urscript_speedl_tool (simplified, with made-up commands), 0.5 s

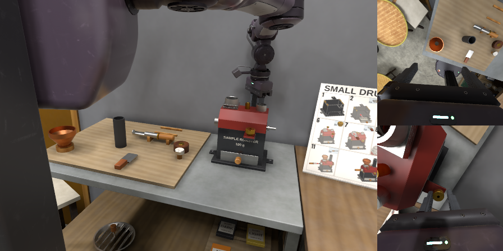R 251 294 915, 0 100 2, -25 -2 97, 34. L -413 86 827, 0 100 0, 100 0 -6, 110. Base. Camera 439, 1 36 93, 100 -2 0

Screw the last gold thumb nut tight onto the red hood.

right: speedl(in_tool([0.004, 0.006, -0.005, 0.00, 0.06, -1.78]), a=5)
right: rq_move(178)
left: speedl(in_tool([0.001, 0.001, 0.000, 0.00, 0.00, 0.00]), a=5)
left: rq_move(0)
set_base([0.000, 0.000, -0.002])
